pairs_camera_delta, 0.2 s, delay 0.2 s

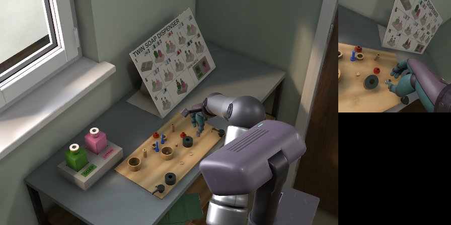R 112 55 1873, 1 75 67, -30 -64 71, 22, tips 15 28 124, 24 65 126, 6 66 125, -10 40 66, -22 39 59. Base. Camera 1354, -1 -74 -67

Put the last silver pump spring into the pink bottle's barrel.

position x=+0 y=+19 z=+17 rotation rx=+0.3 ry=+0.3 rz=+0.2 grip=+1 thumb thumb_x=+0 thumb_y=+0 thumb_z=+0 index index_x=+0 index_y=+0 index_z=+0 middle middle_x=+0 middle_y=+0 middle_z=+0 ring ring_x=+0 ring_y=+0 ring_z=-1 little little_x=+0 little_y=+0 little_z=+0
